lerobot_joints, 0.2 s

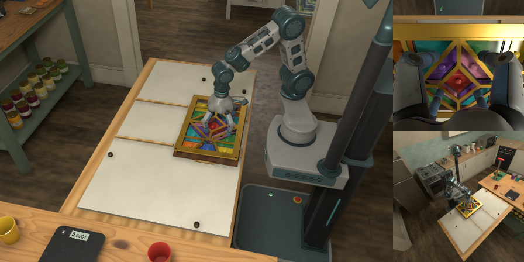R joints 77 -107 12 119 0 48 -16, 382 0 908, 0 0 -100, 70 71 0, 113, tips 0 -65 157, 67 0 158, 0 66 158, -65 0 158. Torso joints 574. Base. Camera 242 1056 1894, 16 -70 -70, -98 -22 0
{"j1.pos": 77.3, "j2.pos": -106.8, "j3.pos": 12.4, "j4.pos": 119.4, "j5.pos": 0.0, "j6.pos": 48.4, "j7.pos": -16.0, "grip.pos": 70, "thumb_x.pos": 0.0, "thumb_y.pos": -65.5, "thumb_z.pos": 157.4, "index_x.pos": 66.6, "index_y.pos": 0.0, "index_z.pos": 157.7, "middle_x.pos": 0.0, "middle_y.pos": 66.1, "middle_z.pos": 157.6, "ring_x.pos": -65.1, "ring_y.pos": 0.0, "ring_z.pos": 157.7, "t1.pos": 574.1, "forward.pos": 0.0, "left.pos": 0.0, "turn_left.pos": 0.0}

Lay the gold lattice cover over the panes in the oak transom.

{"j1.pos": 77.4, "j2.pos": -106.8, "j3.pos": 12.6, "j4.pos": 119.7, "j5.pos": 0.1, "j6.pos": 47.8, "j7.pos": -16.2, "grip.pos": 61, "thumb_x.pos": 0.0, "thumb_y.pos": -48.7, "thumb_z.pos": 156.6, "index_x.pos": 38.8, "index_y.pos": 0.0, "index_z.pos": 155.7, "middle_x.pos": 0.0, "middle_y.pos": 39.3, "middle_z.pos": 155.6, "ring_x.pos": -38.0, "ring_y.pos": 0.0, "ring_z.pos": 155.5, "t1.pos": 574.3, "forward.pos": 0.0, "left.pos": 0.0, "turn_left.pos": 0.0}
